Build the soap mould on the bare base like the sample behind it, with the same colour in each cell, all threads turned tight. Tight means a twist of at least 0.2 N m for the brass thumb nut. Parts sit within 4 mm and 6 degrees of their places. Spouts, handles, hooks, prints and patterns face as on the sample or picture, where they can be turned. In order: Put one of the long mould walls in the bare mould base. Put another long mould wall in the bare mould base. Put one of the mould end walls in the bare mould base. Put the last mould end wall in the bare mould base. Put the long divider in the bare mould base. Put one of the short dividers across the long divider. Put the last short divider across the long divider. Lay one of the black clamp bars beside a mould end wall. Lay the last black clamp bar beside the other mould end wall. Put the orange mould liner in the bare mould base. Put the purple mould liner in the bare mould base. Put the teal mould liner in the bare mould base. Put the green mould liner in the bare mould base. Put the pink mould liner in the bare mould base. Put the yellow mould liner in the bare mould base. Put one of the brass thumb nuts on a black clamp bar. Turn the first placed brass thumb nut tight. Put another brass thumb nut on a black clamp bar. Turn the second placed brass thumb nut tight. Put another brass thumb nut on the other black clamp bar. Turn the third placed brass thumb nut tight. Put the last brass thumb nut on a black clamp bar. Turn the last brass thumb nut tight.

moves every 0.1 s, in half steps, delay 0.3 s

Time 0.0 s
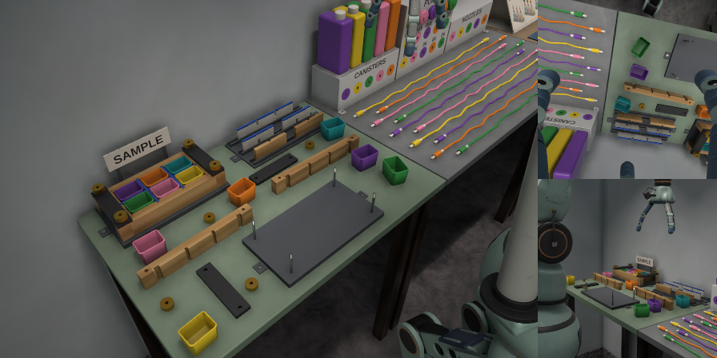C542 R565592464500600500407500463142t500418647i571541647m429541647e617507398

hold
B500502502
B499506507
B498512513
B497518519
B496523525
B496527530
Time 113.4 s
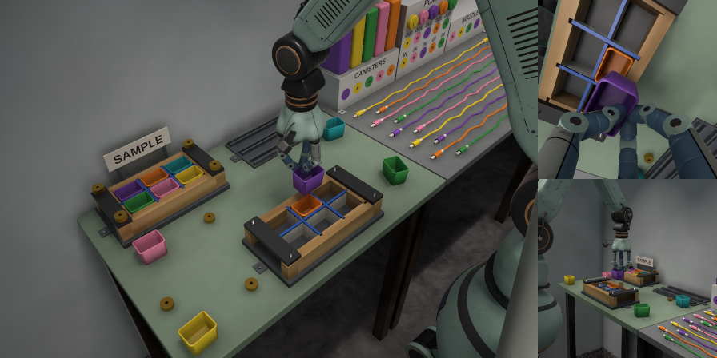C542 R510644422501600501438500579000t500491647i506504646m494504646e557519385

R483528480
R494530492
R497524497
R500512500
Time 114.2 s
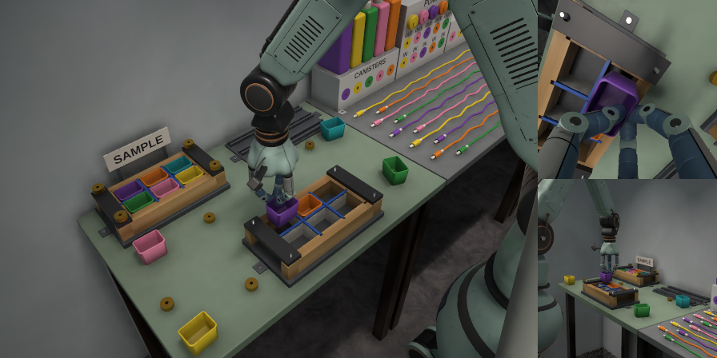C542 R498650409500600500435500576000t500491647i506504646m494504646e549522384

R497516503494502492500t500515491i487489490m513488490
R497524503495502491500
R499530502
R500532500498500499500
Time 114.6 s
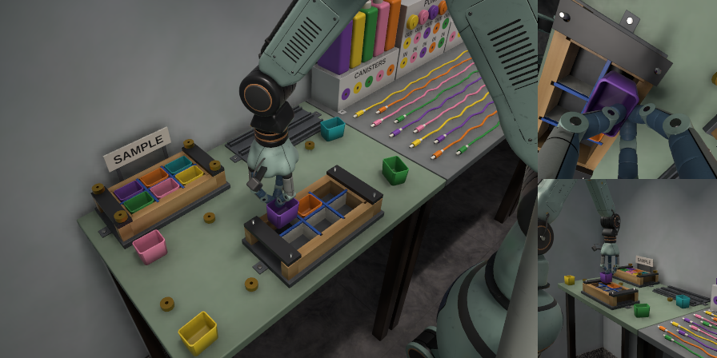C542 R498652409502600498436503577000t500491647i506504646m494504646e548523384

R500530500
R499522502
R500514500
R500506500
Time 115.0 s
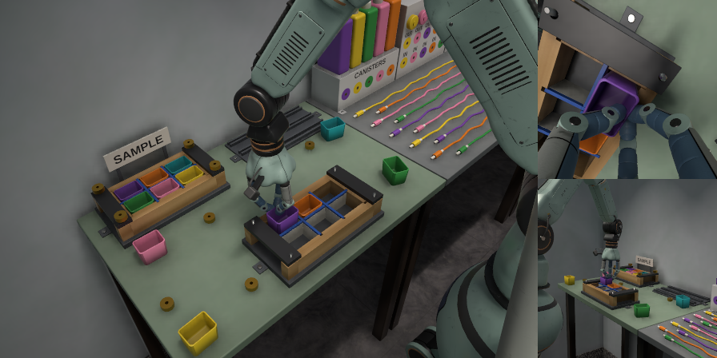C542 R497658409505600496436506577000t500491647i506504646m494504646e543527387

hold
hold
Rt500508496i494495496m507494496
Rt500501500i499500500m501500500
Rt500498500i502501500m498501500
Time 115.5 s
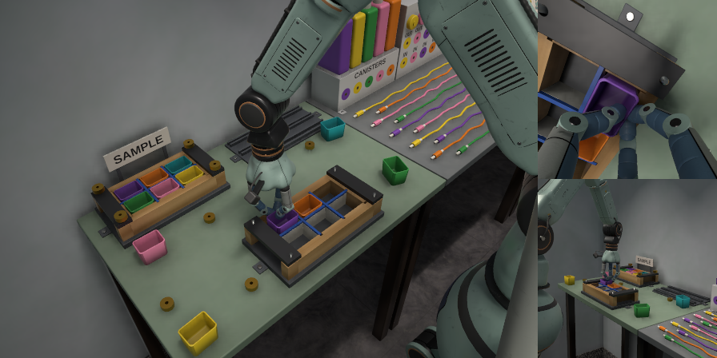C542 R497660409505600496436506577000t500490647i506504646m494504646e542529388

Rt500497499i504502500m496502500
Rt500495499i507504500m493504500
Rt500495499i508504501m492504501
Rt500498500i508505502m491504502
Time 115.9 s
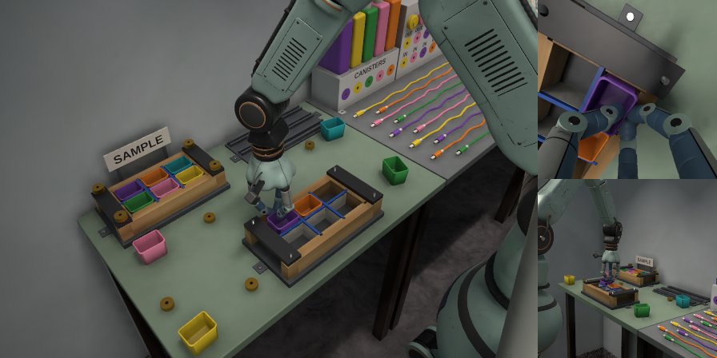C542 R497660409505600496436506577002t500488648i507504646m494504646e542529388

R500500500i508504502m492504502
R500490500t500501500i507504502m493503502
R502476501t500498500i508504502m492504502
R504458508i502501501m498501501
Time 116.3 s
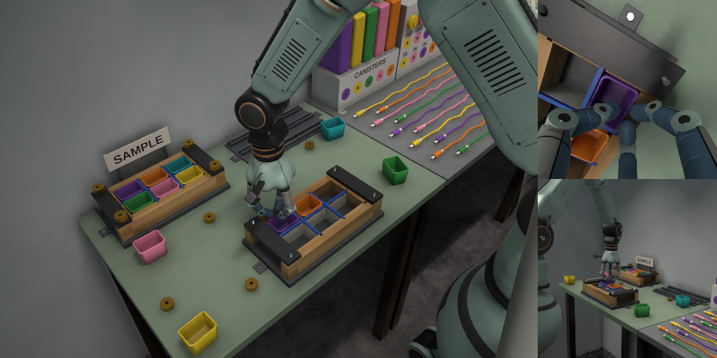C542 R497661409505600496436506577013t500483646i511507645m489507645e542529388

R509448520i499499500m501500500
R517460545500504500500m503499500
R528482567500506500500
R535496589502508501500i499499500
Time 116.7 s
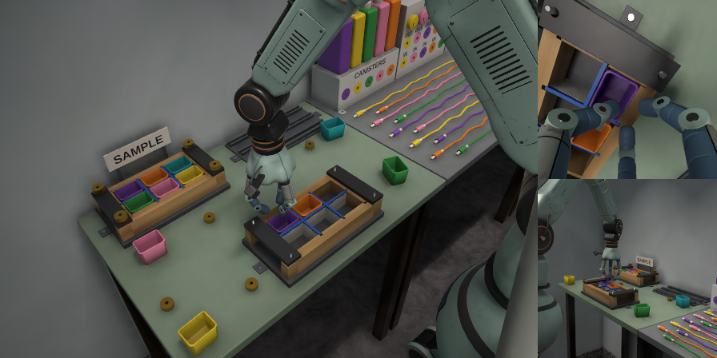C542 R498655410505600496436506577025t500482646i519511647m481511647e544527387

R541502604502508501500
R546504611502508501500i499500500
R546504611504510501500
R546502611504510501500
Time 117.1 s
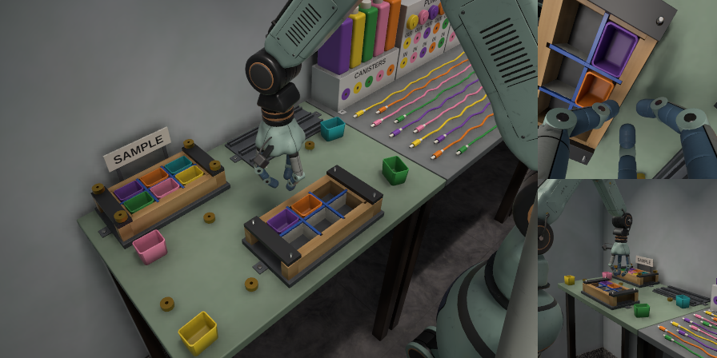C542 R503650424504600496439506579022t500481647i517509647m484510647e550525391

R546502608502508501500
R544504610502508501500
R546504611504510501500
R544502610504510501500
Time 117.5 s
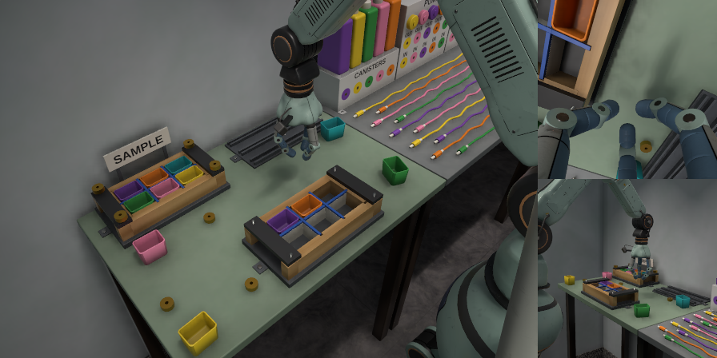C542 R513651449503600497445504583021t500481647i516509647m484510647e553529401

R542502605503510503500
R542504605502508501500
R542504600503508500500
R533506579504508501500
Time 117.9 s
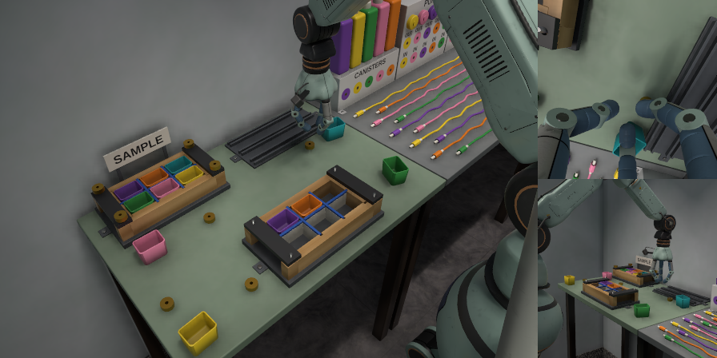C542 R523651473501600498451503587021t500481647i516509647m484510647e557537413

R522510558
R512518533
R504522514
hold
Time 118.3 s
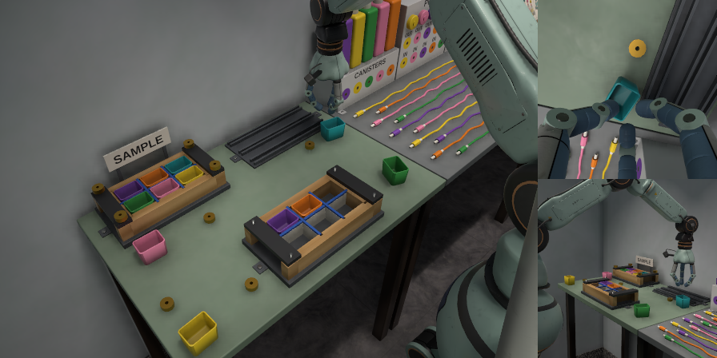C542 R532652494500600499457501590021t500481647i516509647m484510647e560547424

R500502500500502500500
hold
hold
R500514500
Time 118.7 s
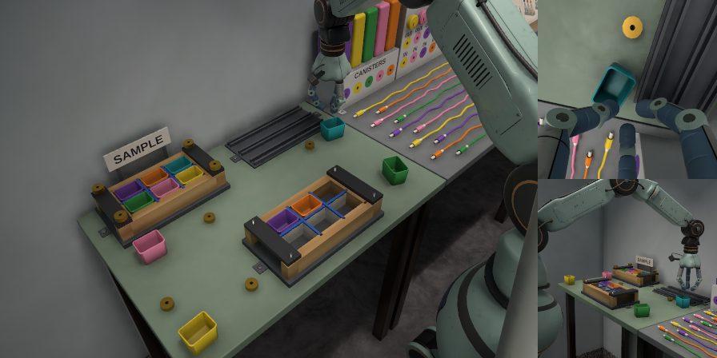C542 R533655499500600500457500590021t500481647i516509647m484510647e561552428

R498526499
R498538499
R500542500
R500536500
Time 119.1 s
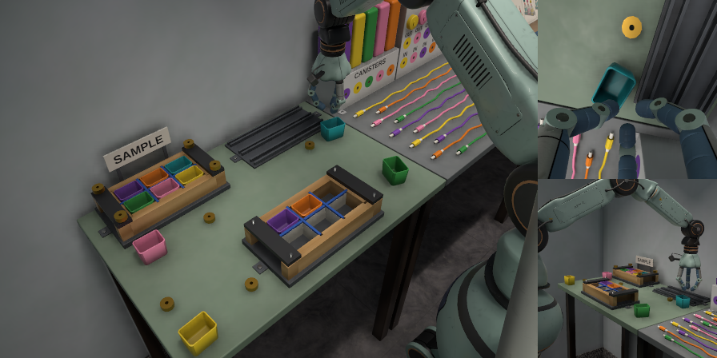C542 R533656499500600499458501591021t500481647i516509647m484510647e561552428

R500528500t500505500i496497500m505497499
R498516499
Rt500505500i495497500m505497500
R500500500t500505500i495497500m504497500
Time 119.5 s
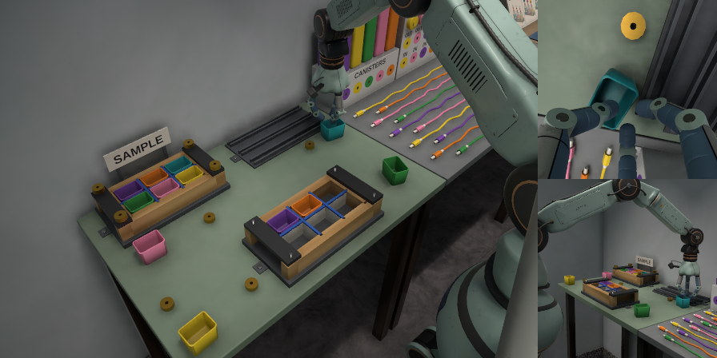C542 R533665499500600499458501591021t500481647i516509647m484510647e560557430

Rt500505500i495497500m504497500
Rt500505500i495497500m505497500
Rt500500499i499500500m505497500
Rt500499499i500500499m506497499
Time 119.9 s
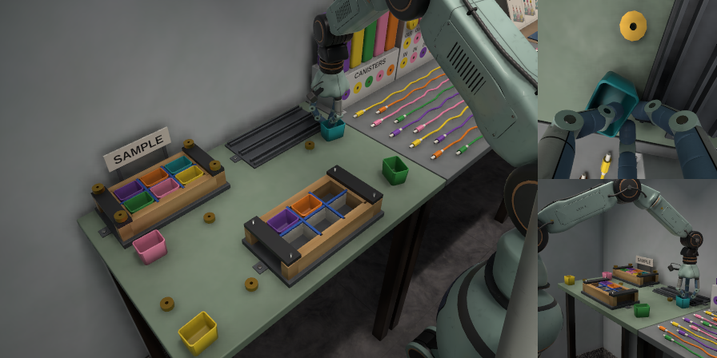C542 R533667498500600499458501591009t500488647i511506647m489506647e560558430

Rt500507497i493495496m506496496
Rt500513495i487492492m510493492
Rt500516493i482489489m514491489
R500498500m514490489
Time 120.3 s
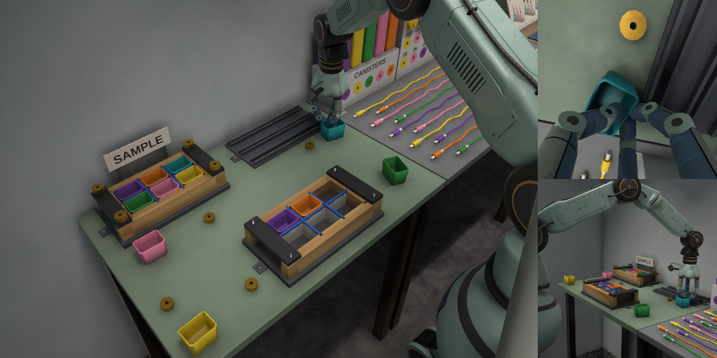C542 R533667498500600499458501591004t500488647i509506647m493505648e560558430

R500490500i485489489
R500476500
R499456494t500514492
R497440487
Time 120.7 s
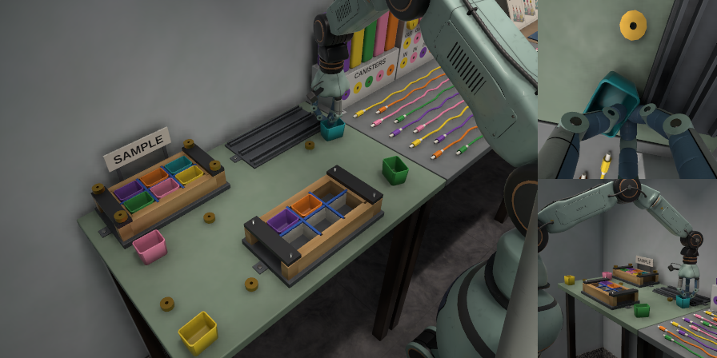C542 R533667498500600499458501591000t500491647i506505646m494505646e560558430

R494440469500496500500
R492448447500494500500
R487464422500492500500
R484478401500488500500m513490490
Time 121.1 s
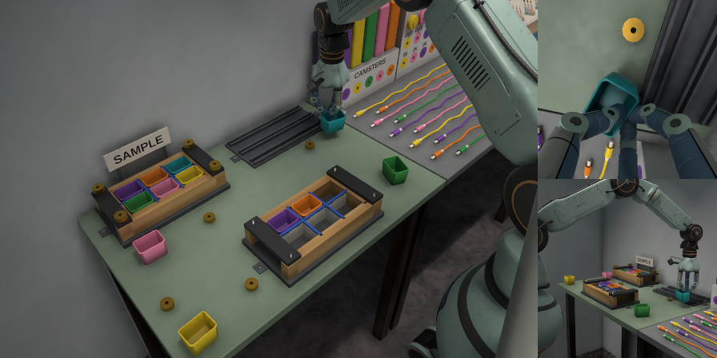C542 R533658497500600500458500591000t500491647i506505646m494504646e560552427

R481484385498486499500
R482486381498486499500
R481486375498486499500
R480486377498486499500
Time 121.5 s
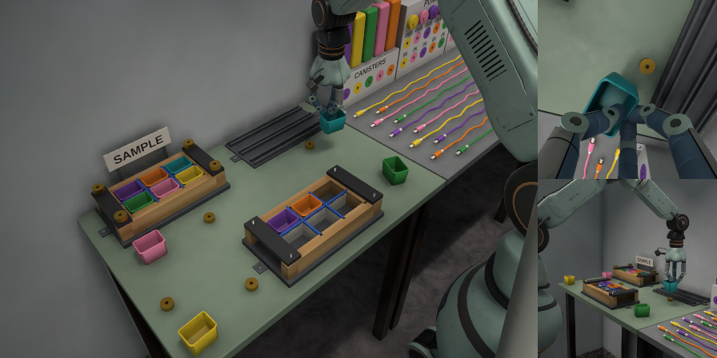C542 R530650481500600500452499588000t500491647i506505646m494504646e560537416

R482486384497488500500
R483488389497488500500
R486490408497490500500m512490491
R488496427497492500500
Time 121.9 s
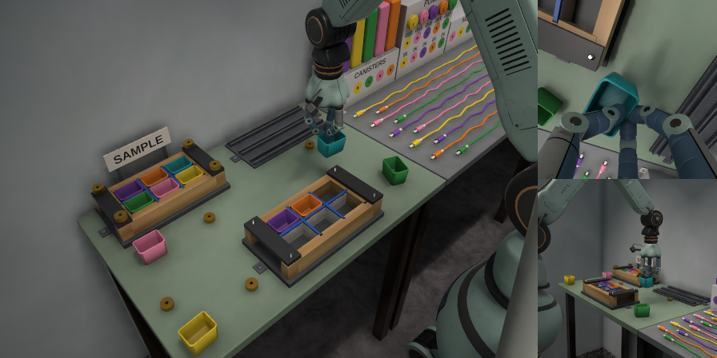C542 R526647454500600501443500582000t500491647i506505646m494504646e561525400

R491512454500494500500
R495526475500496500500
R496528489
R500522497497500500500
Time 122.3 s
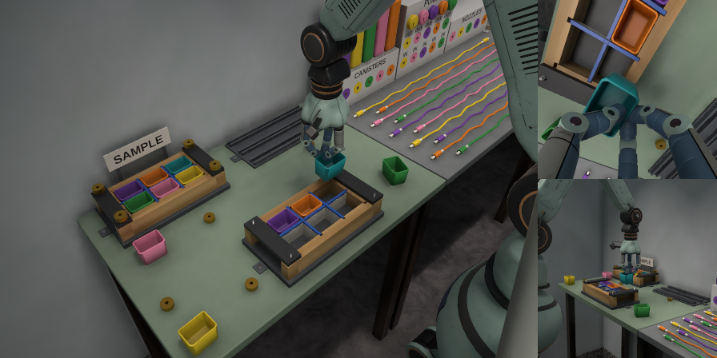C542 R523645433500600500437500577000t500491647i506505646m494504646e562518389

R500514500
Ri486488490
R500500500
hold
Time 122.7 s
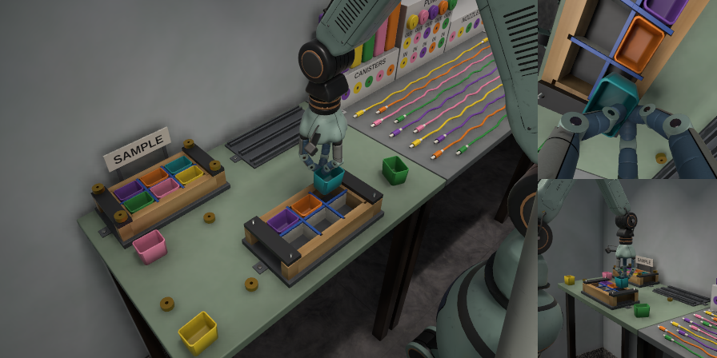C542 R522650430500600500435500576000t500491647i506505646m494504646e560520390

hold
R499504502495498496500t499515492i486488489m511490492
R499512502492496494500
R497524503491496492500
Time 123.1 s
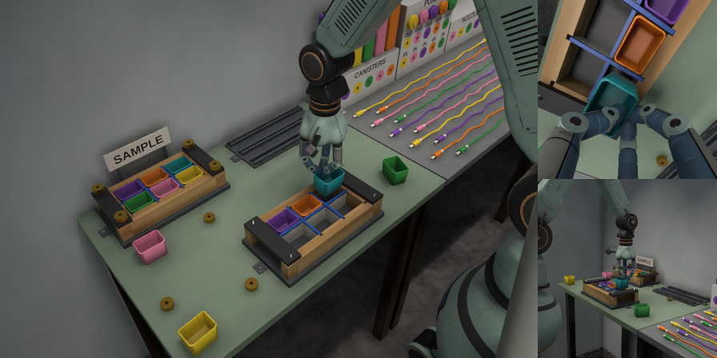C542 R522651430500600499435501576000t500491647i506504646m494504646e560520391

R497530503492498494500
R499534502495498496500
R500532500
R500524500
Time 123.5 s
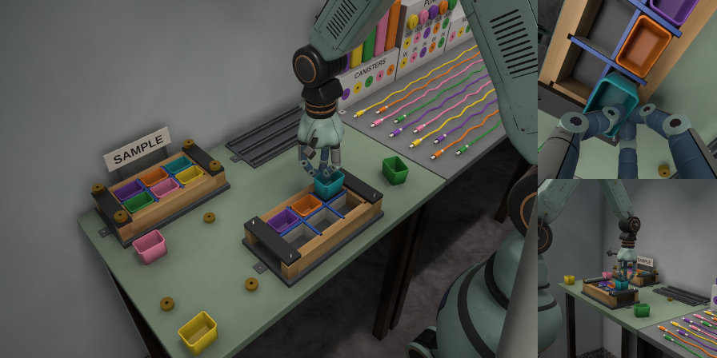C542 R522654430505600494434508574000t500491647i506504646m494504646e557523394

R500516500
hold
hold
Rt500508496i493494495m505495496
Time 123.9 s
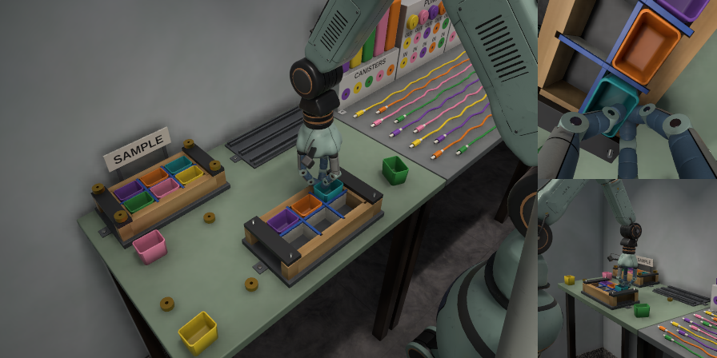C542 R522660430506600493433510574000t500491647i506504646m494504646e553527398

Rt500499500i499500500m501500500
Rt500498500i502501500m498501500
Rt500497499i504502500m496502500
Rt500495499i507504500m493504500
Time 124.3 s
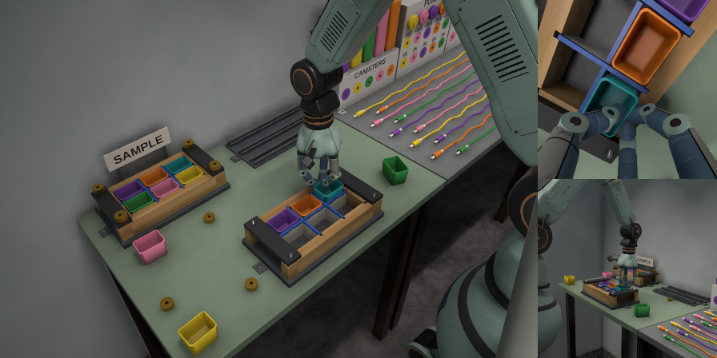C542 R522660430506600493433509574000t500490647i506504646m494504646e553527398

R500504500i508504501m492504501
Rt500498500i508504502m492505502
R500500500i508504503m492504503
R500490500t500501500i508504503m492504503
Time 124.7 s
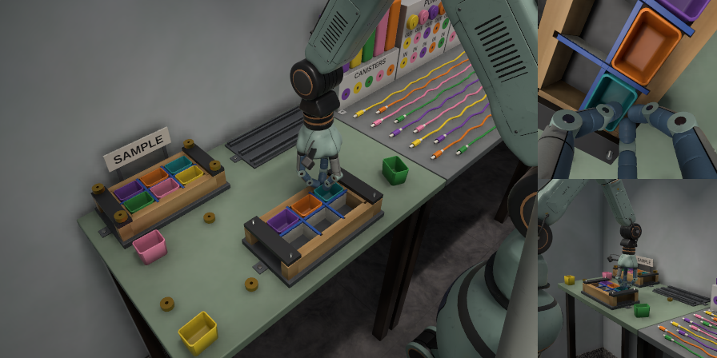C542 R522661430506600493433509574008t500484647i509506645m491505645e553527398

R502476501500498500500t500498500i509505503m491505503
R509458505500492500500i503502501m497502501
R522450508500484500500i499499500m501500500
R543462517500466503500m503499499
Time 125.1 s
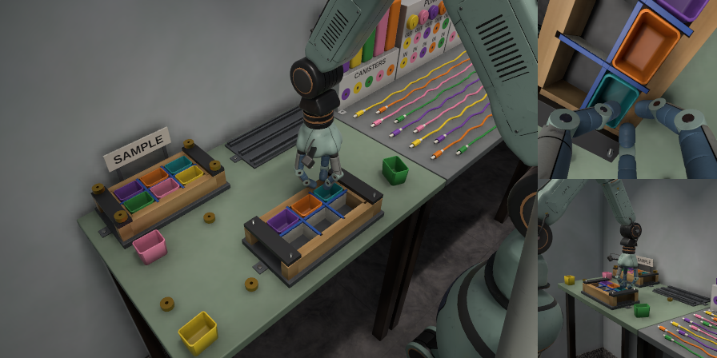C542 R522659430506600493433509574020t500484647i516509647m484509647e553527398

R567482529502446504500i498499499
R586496540505430504500
R599504543505418504500
R604506544503416505500
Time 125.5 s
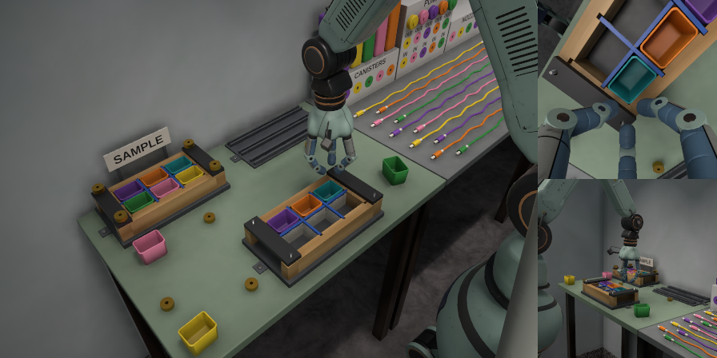C542 R529650433505600494419508559022t500481647i517510647m483510647e560522394

R600506542501420506500
R584508536502432504500
R562512528502450501500
R537518518500468500500
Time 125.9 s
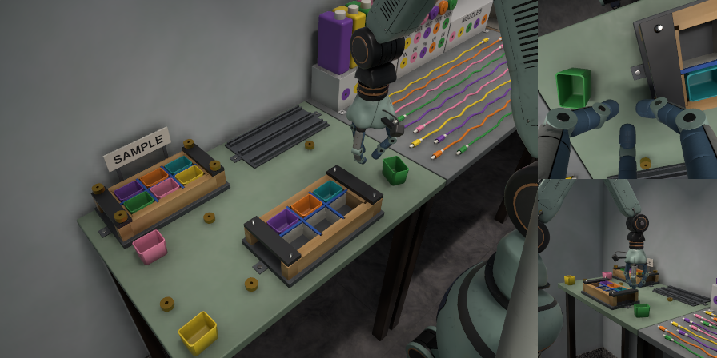C542 R551651443502600499400502503021t500481647i516509646m484510647e568519395

R515522507500486500500
R504514501
hold
R500500500
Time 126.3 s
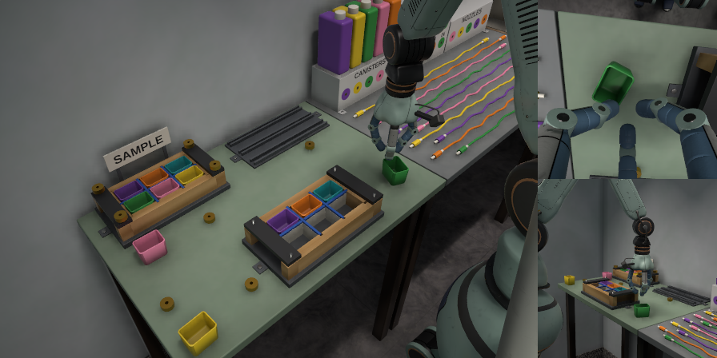C542 R562654448500600499404500471021t500481647i516509646m484510647e574520400

hold
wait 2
R500512500
R498526499
R498538499
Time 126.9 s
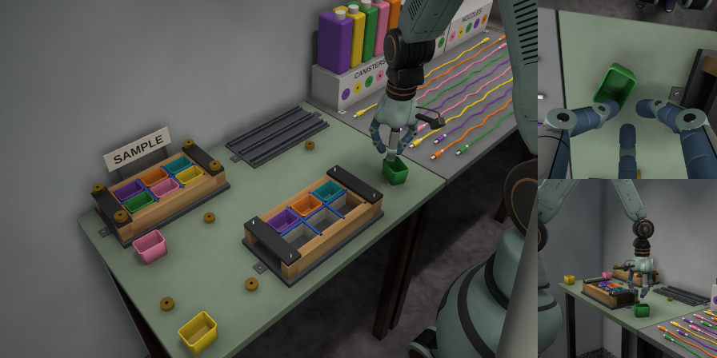C542 R563655448500600500405500470021t500481647i516509646m484510647e573521401

R500542500
R500538500
R500530500t500505500i496498500m504497500
R500514500
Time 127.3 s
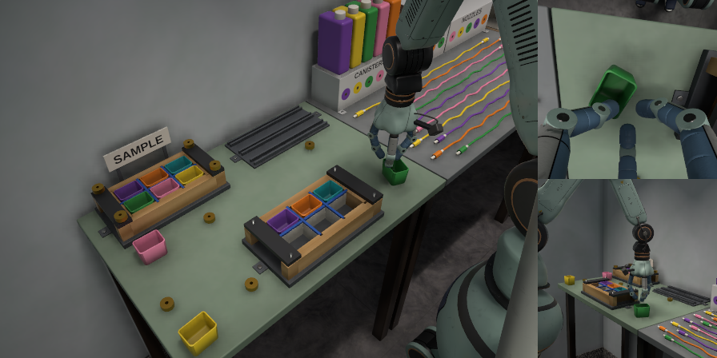C542 R562660448500600499405500470021t500481647i516509646m484510647e572523405

R500504500500502500500t500505500i496498500m504497500
Rt500505500i496497500m505497500
Rt500505500i496497500m505497500
Rt500505500i496497500m505497500
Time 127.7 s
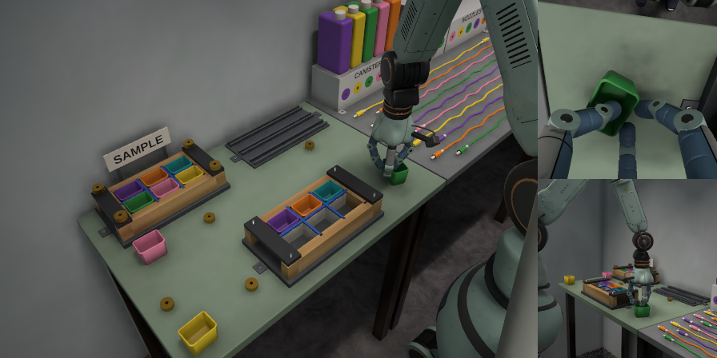C542 R562667448500600499405500470015t500485647i514508647m486508647e571527409

Rt500500499i495497500m501500500
Rt500500499i495497499m500500499
Ri494496499
Rt500507497i495497496m507495496
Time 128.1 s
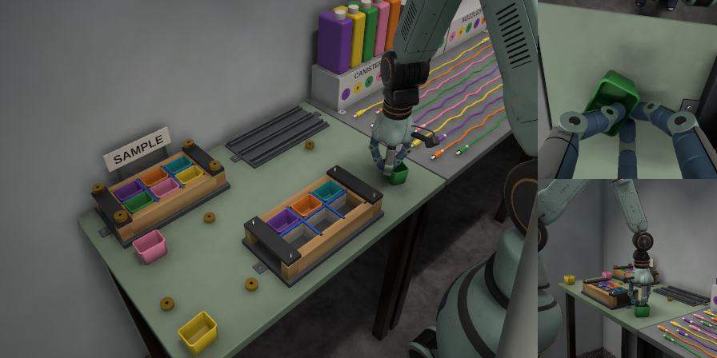C542 R562667448500600499404500471006t500489648i510506647m491506647e571527409

Rt500513495i490494493m513492493
R500498500t500516492i486491489m517489489
R500490500i486490490m515490491
R500476500
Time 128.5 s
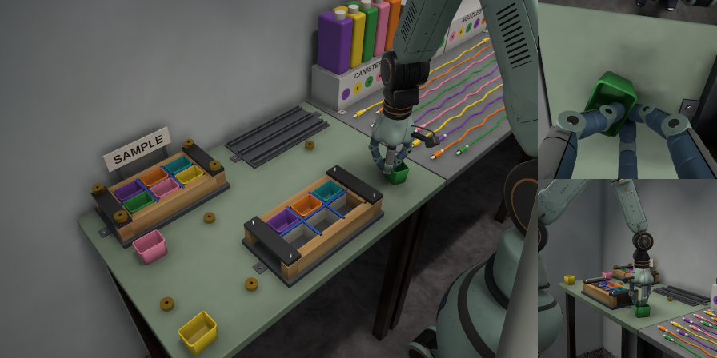C542 R562667448500600499404500471003t500489647i506504647m491506646e571527409

R497456497500496500500t500513493m513489491
R492440491500492500500
R481432479500480500500
R468434466500464500500
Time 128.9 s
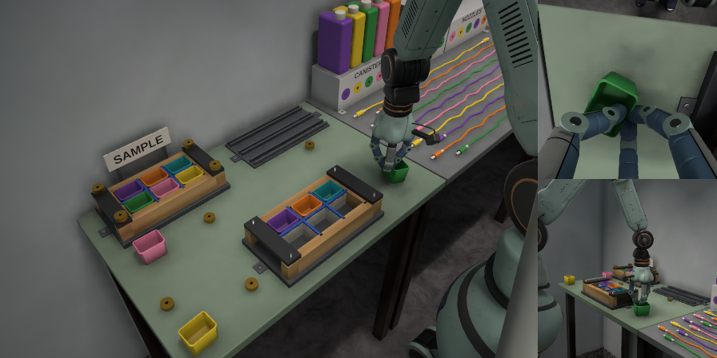C542 R562664448500600499404500471000t500491647i506504646m494505646e571526407

R454454449500448500500
R446472440500438500500i487489490
R441486433500434500500
R443494434499434502500
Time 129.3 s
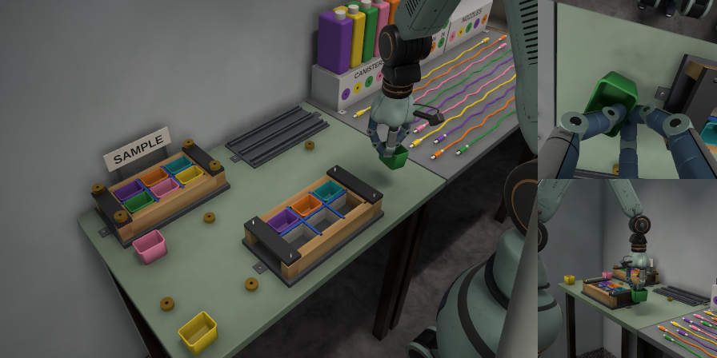C542 R558650443500600500410500456000t500491647i506504646m494505646e573517395

R442496436497434500500
R441496433498434499500
R441496433499434502500
R441496433499434502500i488489490m512488490
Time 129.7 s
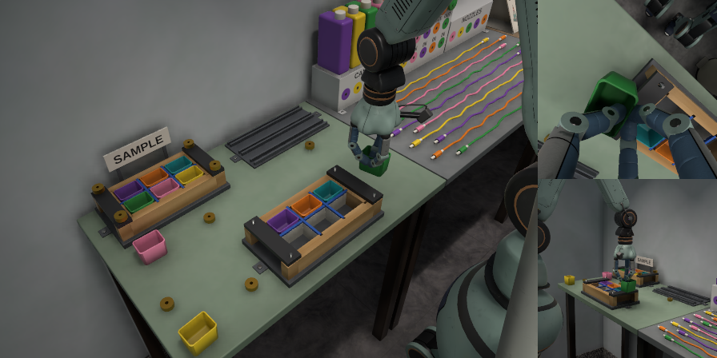C542 R546646429500600500442500419000t500491647i506504646m494505646e572513385

R443496434499434502500
R440496435499432502500
R440496435499432502500
R443496434499436502500t500514492i489489491m512489491
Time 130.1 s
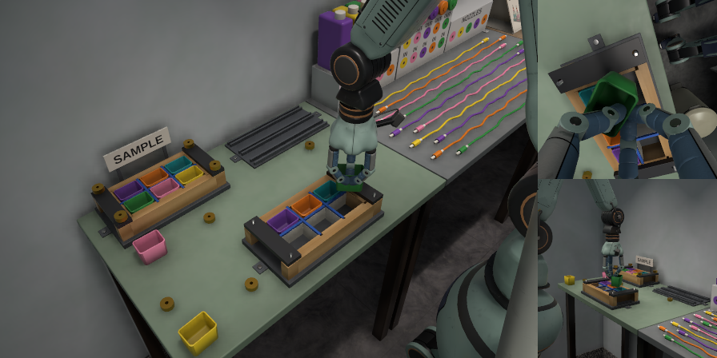C542 R533645415501600500489500401000t500491647i506504646m494504646e569512379

R447496438499440502500
R454500449497448500500
R467514465497464500500
R481528479499480502500
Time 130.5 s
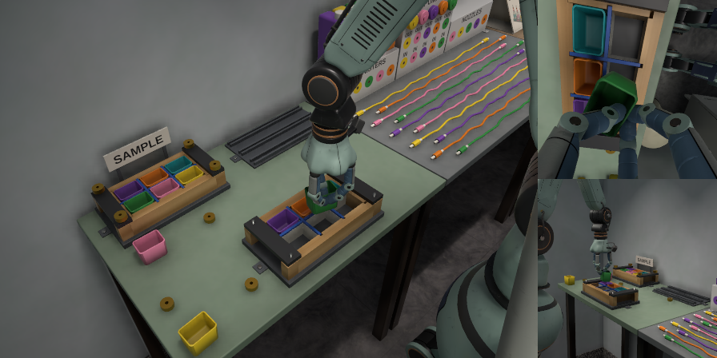C542 R520644400500600501539500408000t500490647i506503646m494504646e566512375

R492530491500492500500
R498524499
R500512500
R500504500499500502500
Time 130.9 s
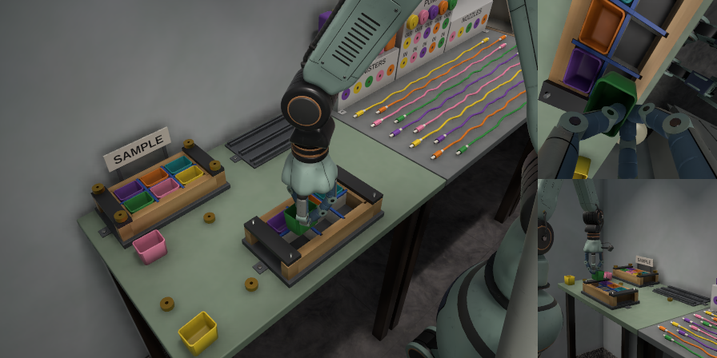C542 R513647392500600500564500423000t500490647i506503646m494504646e561514375

Rt500515492i490489492m511488491
hold
R500500500502500501500
R501506498505502504500
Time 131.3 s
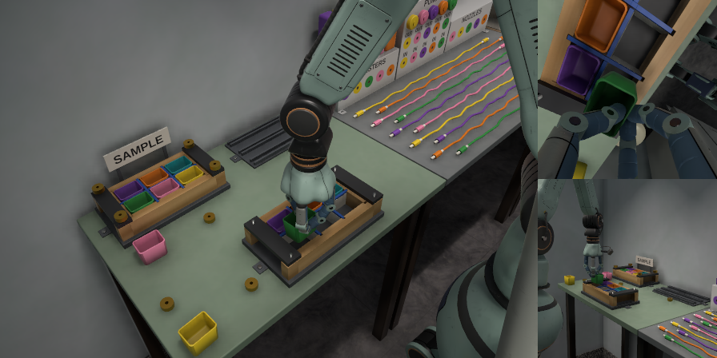C542 R513651391501600500565499424000t500490647i506503646m494504646e558515376

R501512498506504508500
R501520498507506511500
R501528498507506511500
R501534498
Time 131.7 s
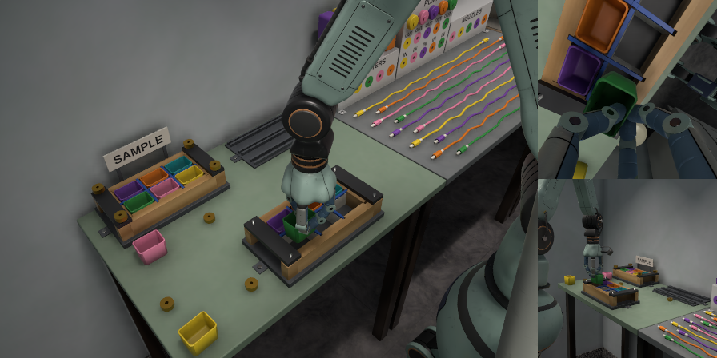C542 R513651391499600501564502424000t500490647i506503646m494504646e558515376

R500534497
R501526498
R500516500
Rt501515491i491489492m510488491
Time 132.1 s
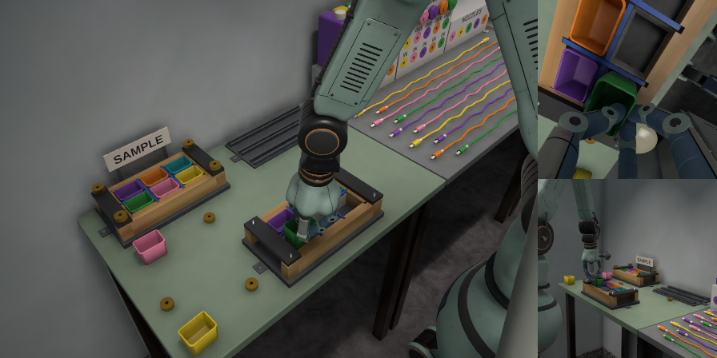C542 R513657391493600506561509422000t500490647i506503646m494504646e555517377

R500504500
hold
hold
Rt501512494i493493496m508492495
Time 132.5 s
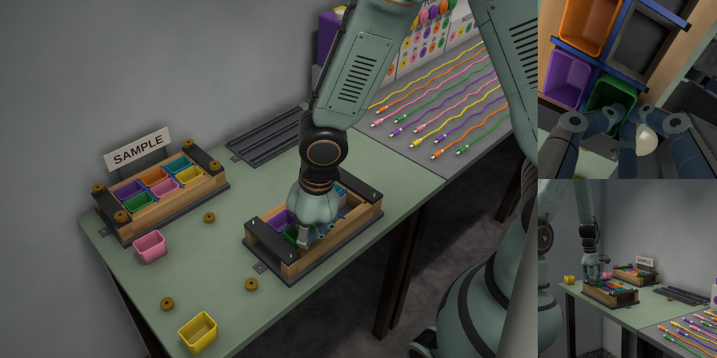C542 R513661391493600506561509421000t500490647i506503646m494504645e552519378

Rt500504498i498497498m503497498
Rt500499500i501500500m499500500
Rt500497500i503502500m497502500
Rt500496499i505503500m495503500
Rt500496499i507504501m494504501
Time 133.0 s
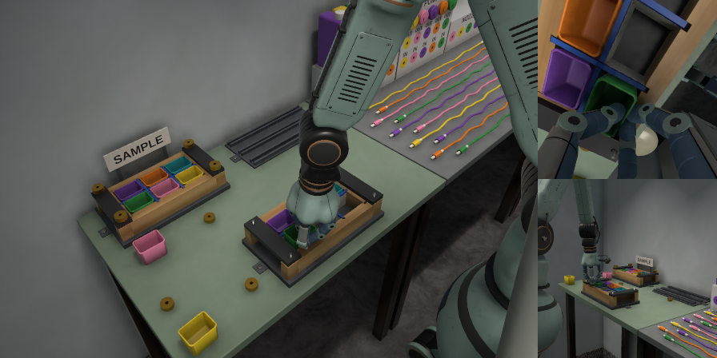C542 R513661391493600506561509422001t500489647i506503646m494504646e552519378

Ri508505502m493504502
R502498501t500499500i508505503m492504503
R502486501t500501500i508505503m492504503
R497472500t500499500i509506503m491505502
